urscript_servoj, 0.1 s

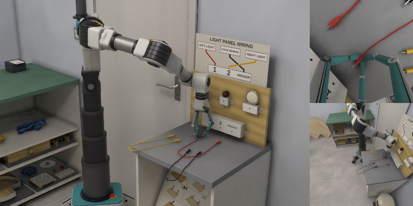R joints 87 46 -121 101 79 -58 -99, 549 -266 10, 1 -1 -100, -93 38 -1, 9, tips 0 -14 198, 7 7 197, -7 7 197. Torso joints 500. Base. Camera 101 -2185 927, 10 93 -35, 99 -11 0
servoj([1.5139, 0.8102, -2.1149, 1.7666, 1.3785, -1.0114, -1.7271])
rq_move(241)
set_thumb([0.000, -0.014, 0.198])
set_index([0.007, 0.007, 0.197])
set_middle([-0.007, 0.007, 0.197])
set_torso([0.500])
set_base([0.000, 0.000, 0.0000])

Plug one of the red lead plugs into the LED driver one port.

servoj([1.5098, 0.8077, -2.1153, 1.7615, 1.3830, -1.0093, -1.7306])
rq_move(237)
set_thumb([0.000, -0.017, 0.198])
set_index([0.009, 0.007, 0.198])
set_middle([-0.009, 0.007, 0.197])
set_base([0.000, 0.000, 0.0001])
